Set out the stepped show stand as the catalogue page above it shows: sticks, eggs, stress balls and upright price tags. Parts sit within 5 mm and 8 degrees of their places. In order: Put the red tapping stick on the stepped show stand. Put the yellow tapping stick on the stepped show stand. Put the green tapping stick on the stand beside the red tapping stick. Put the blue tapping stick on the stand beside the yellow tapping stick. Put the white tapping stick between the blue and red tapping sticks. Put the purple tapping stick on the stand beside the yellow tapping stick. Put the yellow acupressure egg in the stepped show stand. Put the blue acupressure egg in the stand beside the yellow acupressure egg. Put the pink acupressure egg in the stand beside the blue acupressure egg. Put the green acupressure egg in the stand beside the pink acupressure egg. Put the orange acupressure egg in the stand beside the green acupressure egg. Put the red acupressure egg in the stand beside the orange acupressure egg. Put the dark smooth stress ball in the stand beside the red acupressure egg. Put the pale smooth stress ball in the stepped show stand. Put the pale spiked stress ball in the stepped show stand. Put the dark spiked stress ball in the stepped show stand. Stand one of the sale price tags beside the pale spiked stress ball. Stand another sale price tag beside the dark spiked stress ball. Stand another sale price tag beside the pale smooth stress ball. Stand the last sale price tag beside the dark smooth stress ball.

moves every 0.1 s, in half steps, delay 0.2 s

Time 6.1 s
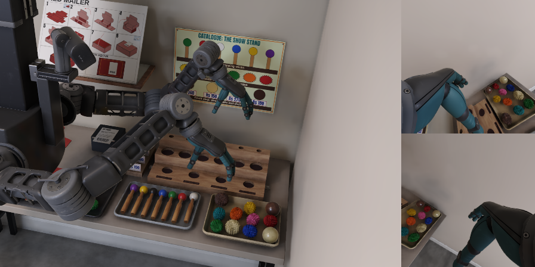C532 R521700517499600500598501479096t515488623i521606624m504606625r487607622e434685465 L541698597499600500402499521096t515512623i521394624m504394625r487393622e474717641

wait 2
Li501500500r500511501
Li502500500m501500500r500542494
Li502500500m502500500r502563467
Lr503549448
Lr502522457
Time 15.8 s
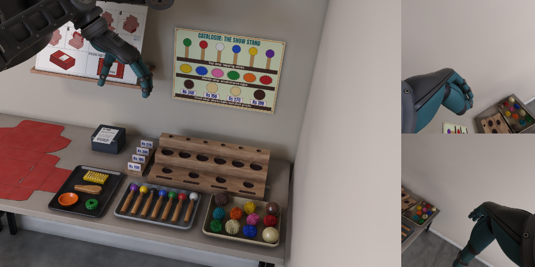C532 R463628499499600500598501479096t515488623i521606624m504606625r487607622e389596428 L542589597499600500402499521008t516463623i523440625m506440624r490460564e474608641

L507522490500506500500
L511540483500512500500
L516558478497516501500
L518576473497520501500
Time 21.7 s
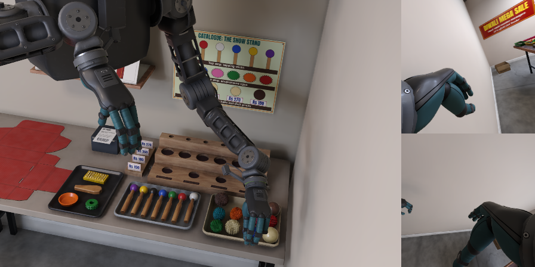C532 R468628446499600500568501427096t515488623i521606624m504606625r487607622e367596431 L547728478488590458479539590018t515470625i524437625m507437625r490460566e509679598

L465536537483478508500e463502547
L463544552485470511500e453500554
L465554568487462510500e447496562
L466564585493456510500e445492568
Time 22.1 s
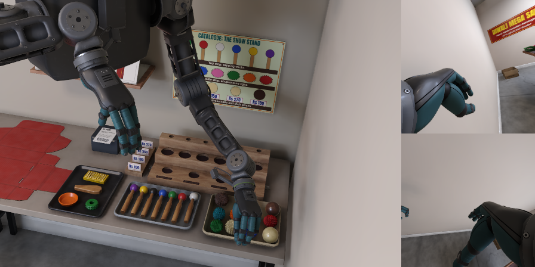C532 R467628446499600501568501427096t515488623i521606624m504606625r487607622e366596431 L541734483490585448466546582018t515470625i524437625m507437625r490460566e501679607

L466572605502450512500e443486569
L464578626510446513500e439480572
L457586647519444512500e439474572
L450590665528444512500e441470568
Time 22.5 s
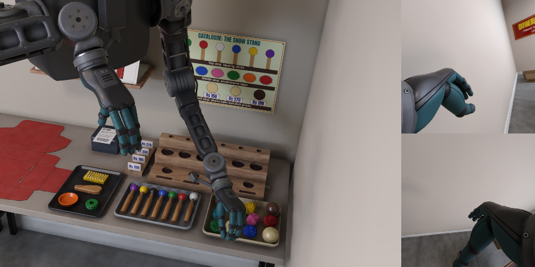C532 R467628446499600501568501427096t515488623i521606624m504606625r487607622e366596431 L535745498499582443443546568018t515470625i524437625m507437625r490460566e493678617

L440588677536446513500e445464564
L432580682542450513500e449462559
L425568681546456515500e454462552
L423554672546462515500e461464546
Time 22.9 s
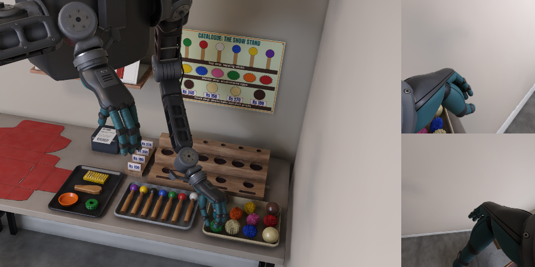C532 R467628446499600501568501427096t515488623i521606624m504606625r487607622e366596431 L524765536511593465414527544018t515470625i524437625m507437625r490460566e479670634

L425540653542470513500e467466538
L433528628536476513500e474472530
L445518598528482510500e480478522
L465508563521488507500e488486512
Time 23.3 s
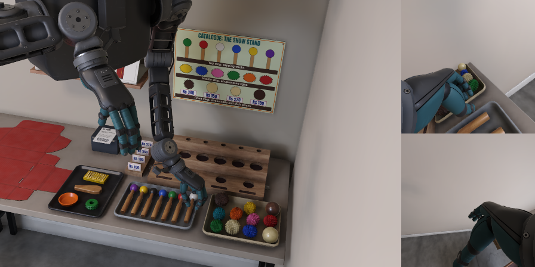C532 R467628446499600501568501427096t515488623i521606624m504606625r487607622e366596431 L510774568507599493405509528018t515470625i524437625m507437625r490460566e473664641

L481502529
L494500508
hold
hold
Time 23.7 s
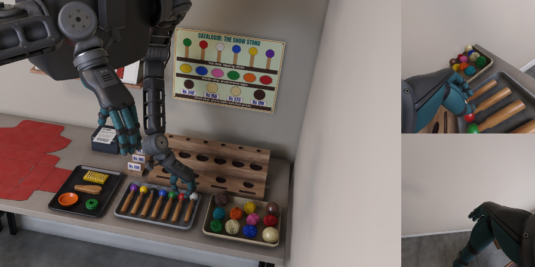C532 R467628446499600500568501427096t515488623i521606624m504606625r487607622e366596431 L501776583502600509402500520018t515470625i524437625m507437625r490460566e470661644

hold
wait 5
L499512502502500501500
L498526504
L496542505502502501500
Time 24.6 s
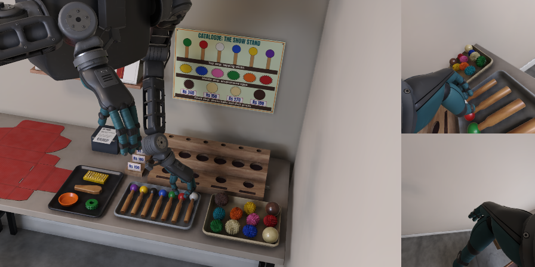C532 R467628446499600501568501427096t515488623i521606624m504606625r487607622e366596431 L501776583502600509402500520018t515470625i524437625m507437625r490460566e470661644

L498550506502502501500
L498544504
L500532500
L499520502
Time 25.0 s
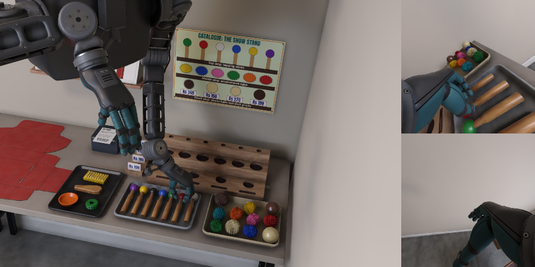C532 R467628446499600500568501427096t515488623i521606624m504606625r487607622e366596431 L501785584502599510402500521018t515470625i524437625m507437625r490460566e471665639

L501514503
L501508503
L500504500
hold
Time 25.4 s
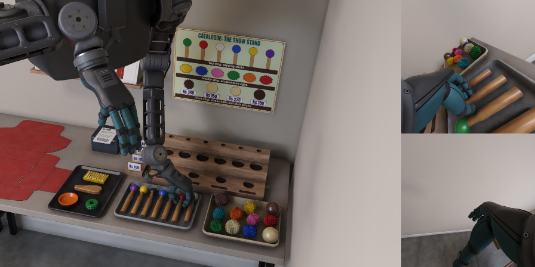C532 R467628446499600500568501427096t515488623i521606624m504606625r487607622e366596431 L501789585502599510402500521018t515470625i524437625m507437625r490460566e471666637

hold
hold
Lt500494500i498503500m498503500
hold
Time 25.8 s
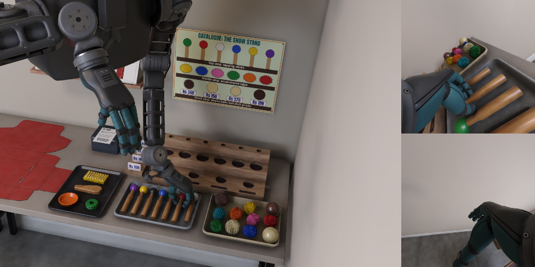C532 R467628446499600501568501427096t515488623i521606624m504606625r487607622e366596431 L501789585502599510402499521018t515470625i524437625m507437625r490460566e471667637

Lt501494500i498503500m499503500
Lt501496500i499503500m499504500
Lt501496500
Lt500493499i500503500m499504500
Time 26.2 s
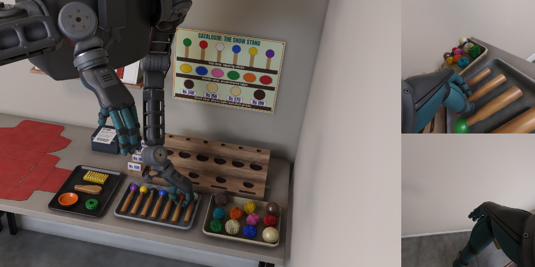C532 R467628446499600501568501427096t515488623i521606624m504606625r487607622e366596431 L501789585502599510402499521010t515464625i521440625m505440626r490460566e471667637

Lt500491498i500503500m499504499
Lt499494498m499505499
Lt499497499m500506498
Lt498499499i500503500m501506497
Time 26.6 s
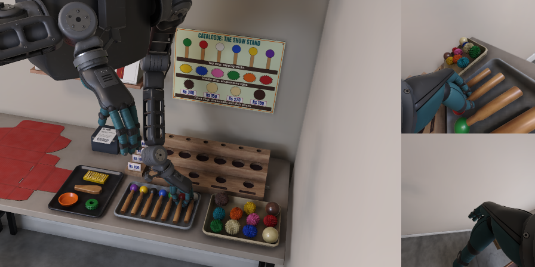C532 R467628446499600501568501427096t515488623i521606624m504606625r487607622e366596431 L501789585502599510402499521007t515463625i521440626m503442626r490460566e471667637

Lt498499499i500503500m501504498
hold
hold
L500488500
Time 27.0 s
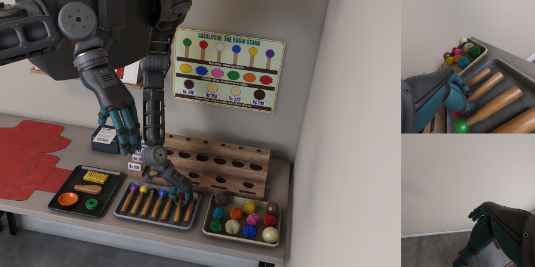C532 R467628446499600501568501427096t515488623i521606624m504606625r487607622e366596431 L501789585502599510402499521007t514465625i521442627m504445625r490460566e471667637

L500472500
L500446506503500499500
L501428513508500497500t501494499m501497501
L502428531518502494500t501492499i500502500m501496501
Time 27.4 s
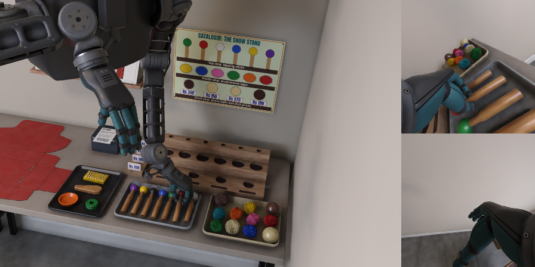C532 R467628446499600501568501427096t515488623i521606624m504606625r487607622e366596431 L501784585502599511402499521006t513465625i521442627m504446625r490460566e470664640

L502442546530504491500t502492499
L503454560535504489500t502493498m500500499
L503460560538504488500t501497498m499502499
L502462562538504488500t500502500m499503499
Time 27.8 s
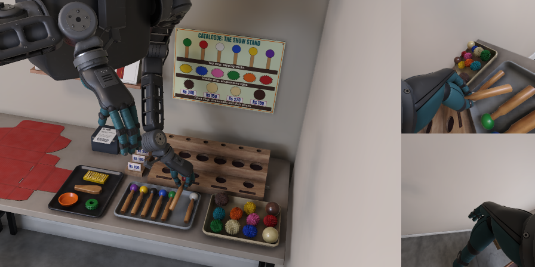C532 R467628446499600501568501427096t515488623i521606624m504606625r487607622e366596431 L501771594507596528403501523003t515459624i522441627m505442626r490460566e468657647

L503464560538504488500t499505500m499503499
L500466561538502488500t499506500m499503499
L502466562538502488500
L502466562537502490500t501498500m501497501
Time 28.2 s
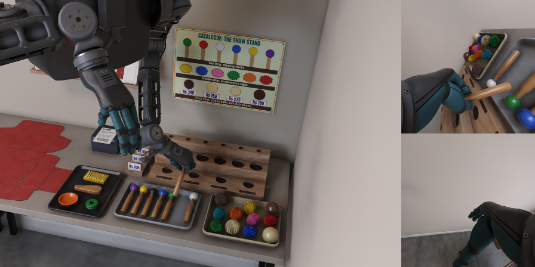C532 R467628446499600501568501427096t515488623i521606624m504606625r487607622e366596431 L502763607516585551403503526005t514464624i521443627m503445624r490460566e465654649

L504464562537504490500m501497501
L504466562538504488500t501495500i500501500m501498501
L504466562540504489500e500494506
L504466562538504488500t500496500i500502499e502494505
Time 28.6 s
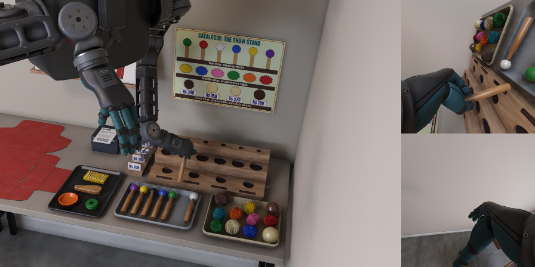C532 R467628446499600501568501427096t515488623i521606624m504606625r487607622e366596431 L503755620524567570404503529005t515463624i522443627m504443625r490460566e464652651

L504466562538504488500t500496500e500494506
L501466564538502488500t501496500e497494503
L501468564537502490500t501496499i500503500
L503466564537502490500t500498499
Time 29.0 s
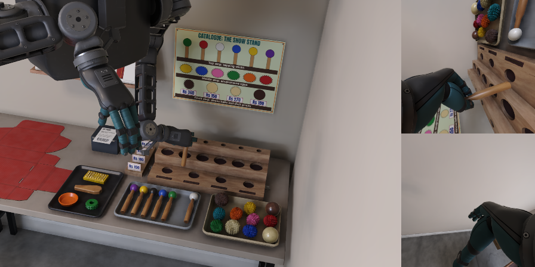C532 R467628446499600501568501427096t515488623i521606624m504606625r487607622e366596431 L504748632530547583405503532004t514462625i522443626m504443626r490460566e464651652

L505468565538504488500
L503468564538504488500
L503470564537504490500
L503476560534502491500
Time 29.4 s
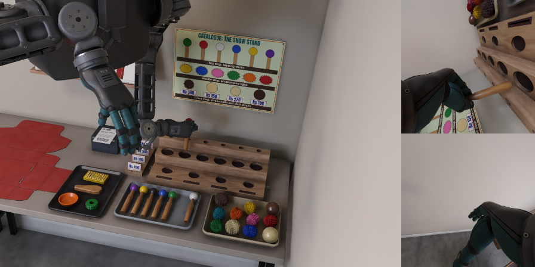C532 R467628446499600501568501427096t515488623i521606624m504606625r487607622e366596431 L505739647535519592407502536004t515462625i522444627m504442626r490460566e463649653

L504486552530502491500
L503504534520502493500
L501518518512500497500
L500516506
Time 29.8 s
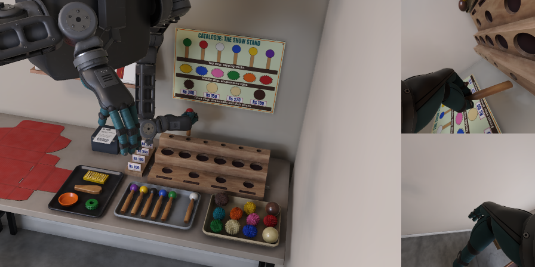C532 R467628446499600501568501427096t515488623i521606624m504606625r487607622e366596431 L506735657538497593407500538003t514462625i522445627m504442626r490460566e464650652

hold
hold
L500500500
hold
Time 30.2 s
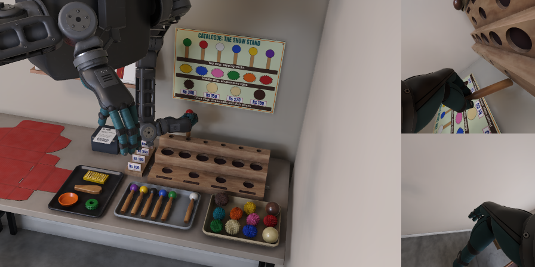C532 R467628446499600501568501427096t515488623i521606624m504606625r487607622e366596431 L506737658537495593407499537003t515461625i522445627m504442626r490460566e464653650

hold
L503500499
L503500497
L506498496
L507498494
L508498492
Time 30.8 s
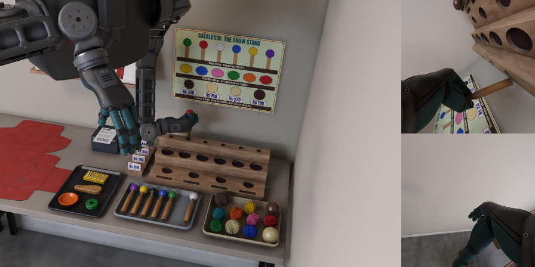C532 R467628446499600500568501427096t515488623i521606624m504606625r487607622e366596431 L506737658537495593407499537003t515461625i522445627m504442626r490460566e464653650

L508498491
L508498491
L509498495
L506498496
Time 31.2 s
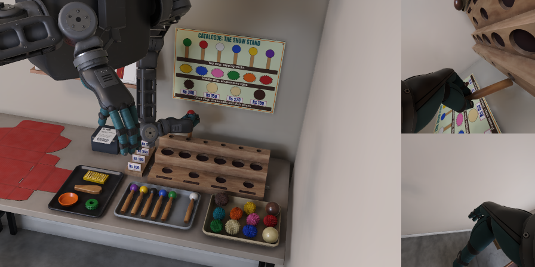C532 R467628446499600500568501427096t515488623i521606624m504606625r487607622e366596431 L507737656537495593407499537003t515461625i522445627m504442626r490460566e464653650

L506498496
hold
hold
hold
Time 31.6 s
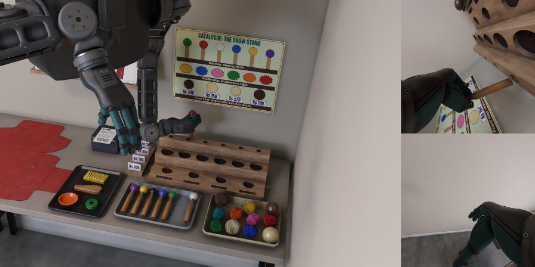C532 R467628446499600500568501427096t515488623i521606624m504606625r487607622e366596431 L509737655537495593407499537003t515461625i522445627m504442626r490460566e465653650

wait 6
L498500499
L496500498e506502502
L493502495
L494502493
L491502492
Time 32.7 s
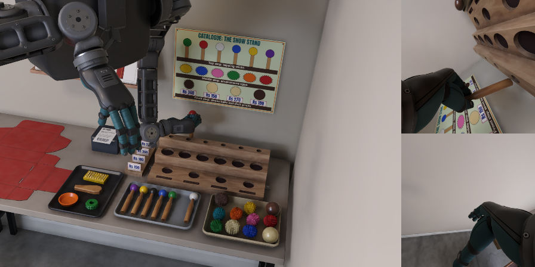C532 R467628446499600501568501427096t515488623i521606624m504606625r487607622e366596431 L509737655537495593407499537003t515461625i522445627m504442626r490460566e465653650

L492502494
L493502497
L495502496
hold
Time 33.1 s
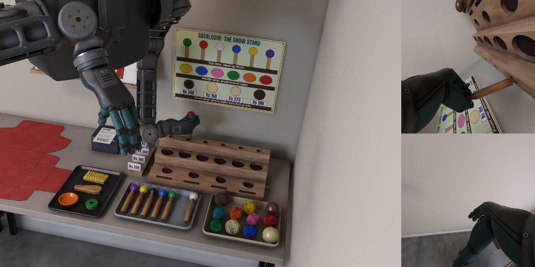C532 R467628446499600500568501427096t515488623i521606624m504606625r487607622e367596431 L507737654537495593407499537003t515461625i522445627m504442626r490460566e465654650

hold
hold
hold
hold
hold
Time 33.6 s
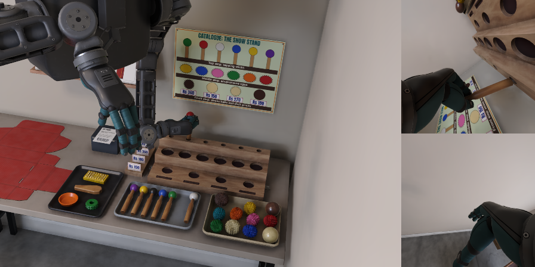C532 R467628446499600500568501427096t515488623i521606624m504606625r487607622e367596431 L506737653537495593407499537003t515461625i522445627m504442626r490460566e464654649

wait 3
L494504498
L492508494
L493512495
L497512497
hold
hold
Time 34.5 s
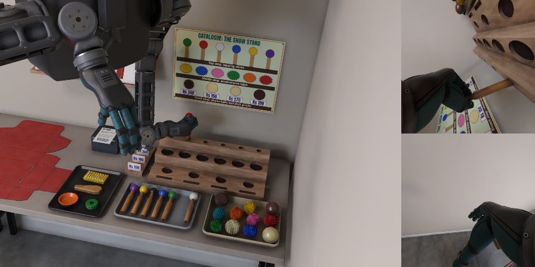C532 R467628446499600500568501427096t515488623i521606624m504606625r487607622e367596431 L505739652537495593407500537003t514461625i522445627m504443626r490460566e464656648

hold
Lt500501500
Lt500502499
Lt500503499
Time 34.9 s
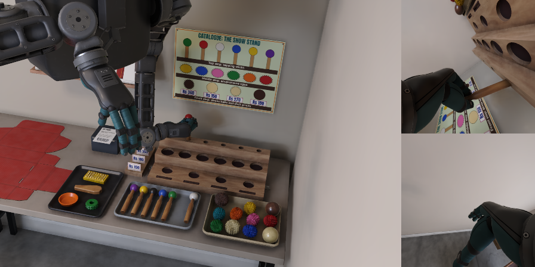C532 R467628446499600501568501427096t515488623i521606624m504606625r487607622e367596431 L505740652537495593407499537003t514461625i522445627m504443626r490460566e464656647

hold
Lt500499500i500502500
hold
L501504503
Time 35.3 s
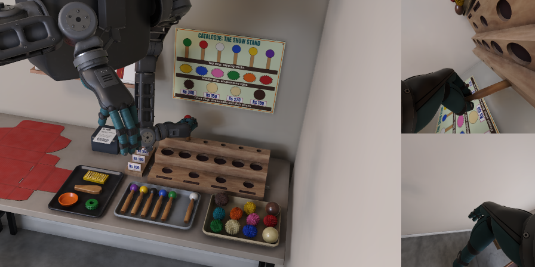C532 R467628446499600500568501427096t515488623i521606624m504606625r487607622e367596431 L505740652537495593407499537005t514464624i522446627m504443626r490460566e464656647

L501512507t500497501
L503518514t501496500
L503516523t501494500
L505512530t502491498
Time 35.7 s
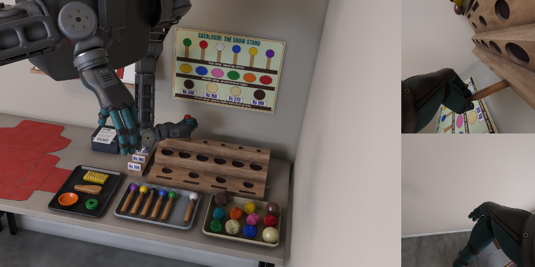C532 R467628446499600500568501427096t515488623i521606624m504606625r487607622e367596431 L506742654537495593407499537004t514465625i522448626m504443626r490460566e464657646

L505512535t503490497
L506512531t501495498
L506508526
L505504519
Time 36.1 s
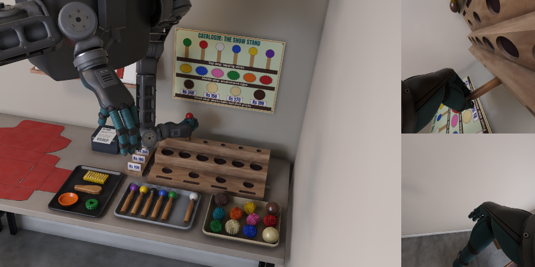C532 R467628446499600501568501427096t515488623i521606624m504606625r487607622e367596431 L506744659537495593407499537002t515462625i522446627m504443626r490460566e465657646

hold
L499502502
hold
hold
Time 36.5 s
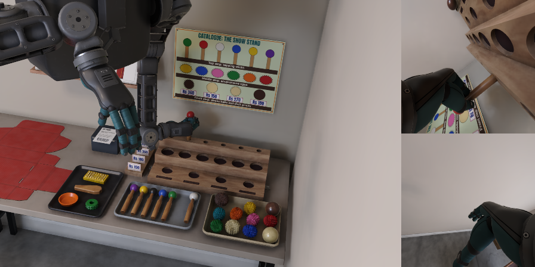C532 R467628446499600500568501427096t515488623i521606624m504606625r487607622e367596431 L507745662537495593407500537003t515463625i522446627m504443626r490460566e465657646

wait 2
Lt500505500i500497501m500497500
Li499497501
Lt501503499m500497500
Lt500506500i499497501m500497500
Lt498508500i499497501m500497500
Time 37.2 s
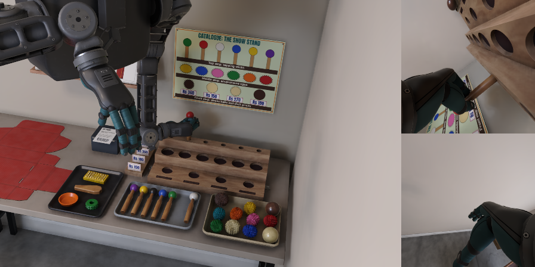C532 R467628446499600501568501427096t515488623i521606624m504606625r487607622e367596431 L507745662537495593407499537010t515466625i521444627m504440626r490460566e465658646

Lt497509500i499497500m500497499
Lt497509500i500497501m500497500
Lt499507500m500497500
Lt499504500i500497501m500496500
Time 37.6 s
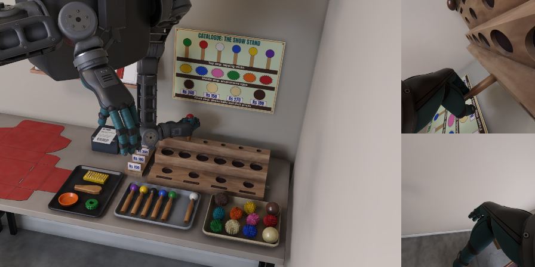C532 R467628446499600500568501427096t515488623i521606624m504606625r487607622e367596431 L507745662537495593407499537021t514475625i520441628m504437625r490460566e465658646

Li500497500
Li500497501m500496500
Li500497500m500496500
Lm500495500
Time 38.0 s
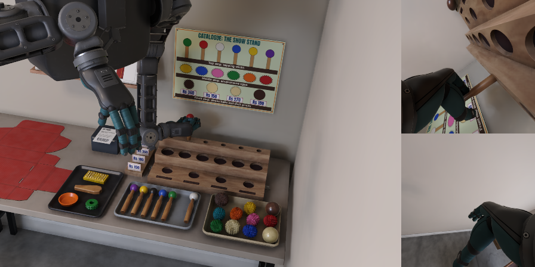C532 R467628446499600500568501427096t515488623i521606624m504606625r487607622e367596431 L507745662537495593407499537030t512480625i520438628m504432625r490460566e465658646

Lt503500500i503489498m502496500
Li504488498
Lt502500500i503491498
Li501498498
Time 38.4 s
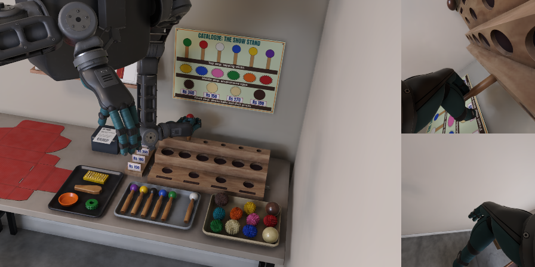C532 R467628446499600500568501427096t515488623i521606624m504606625r487607622e367596431 L507745662537495593407499537035t513480625i521433628m505427625r490460566e465658646

hold
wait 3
L498500495
L495500485
L489500465
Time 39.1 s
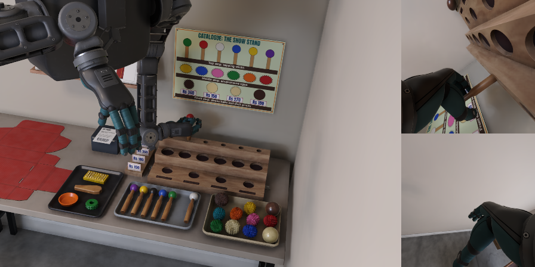C532 R467628446499600500568501427096t515488623i521606624m504606625r487607622e367596431 L507745662537495593407499537039t515480625i524426625m506426625r490460566e465658646

L481500442
L476498424
L476496418
L483494432
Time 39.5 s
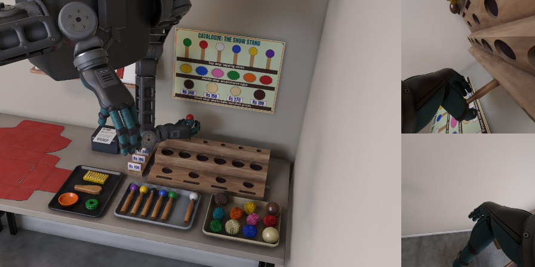C532 R467628446499600501568501427096t515488623i521606624m504606625r487607622e367596431 L504745654537495593407499537039t515480625i524426625m506426625r490460566e463659643

L488496451
L494496474
L498498490
hold
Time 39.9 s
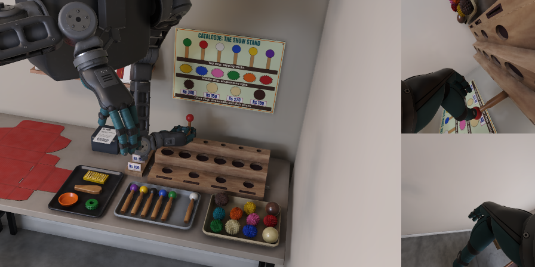C532 R467628446499600500568501427096t515488623i521606624m504606625r487607622e367596431 L501744641537496593407499537039t515480625i524426625m506426625r490460566e460661640

hold
L500500500
hold
Lt500494500i500505500m500506500
